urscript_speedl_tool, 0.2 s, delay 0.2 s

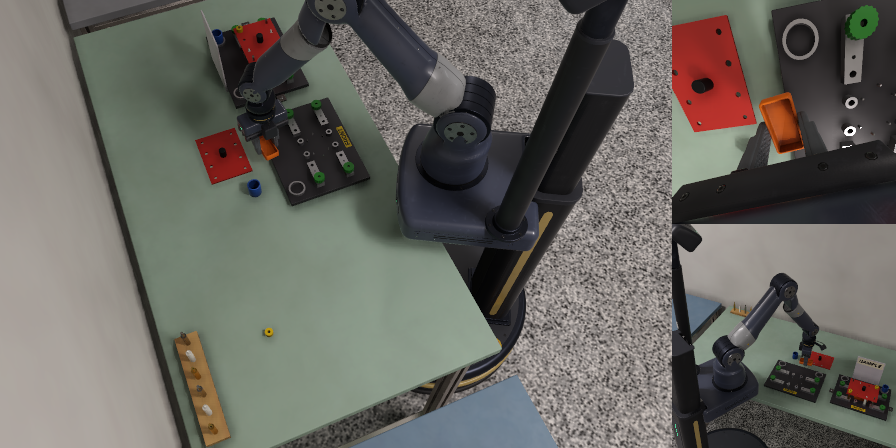R -179 1252 942, -1 100 0, 86 1 50, 36. Base. Camera 2134, 0 87 50, 100 1 0

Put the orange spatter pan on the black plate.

speedl(in_tool([-0.047, 0.214, 0.005, 0.00, 0.02, 0.21]), a=5)
rq_move(185)
set_base([0.000, 0.000, 0.00])
